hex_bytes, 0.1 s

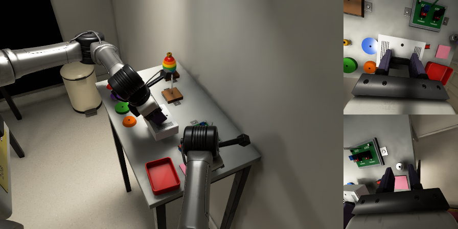R 106 633 460, 23 91 35, 38 25 -89, 34. L -50 588 605, 42 88 20, 43 0 -90, 43. Base. Camera 684, 0 70 72, 100 1 0

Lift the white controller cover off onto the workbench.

800800800800800800A397C67FF870800800800A60800800800
